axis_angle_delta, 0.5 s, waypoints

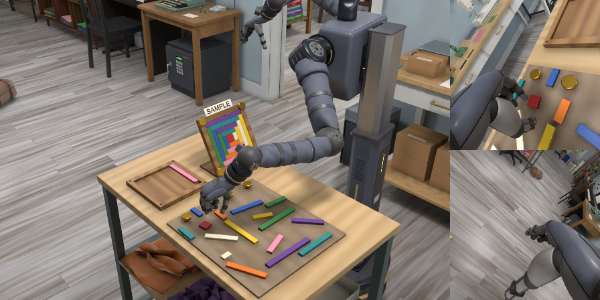R 438 54 341, 0 0 -100, 100 0 0, 96, tips 15 -12 123, 21 106 124, 4 106 125, -13 107 122, -28 104 102. L 46 757 71, 1 -1 -100, -73 -68 -1, 19, tips 15 -23 124, 15 -71 125, 7 -43 74, -10 -40 66, -21 -39 60. Base. Camera -774 1639 992, 57 -65 -51, -76 -65 -2

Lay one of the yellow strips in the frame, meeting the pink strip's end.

right position: 0.0 0.0 0.0
left position: -7.4 -2.3 -1.6; rotation: 0.00 0.02 1.00 32.9; gripper: 1.9; thumb: 0.0 -0.2 0.0; index: 0.0 0.2 0.0; middle: 0.0 0.1 -0.1; ring: 0.0 0.0 0.0; little: 0.0 0.0 0.0
base: 0.0 0.0 0.0
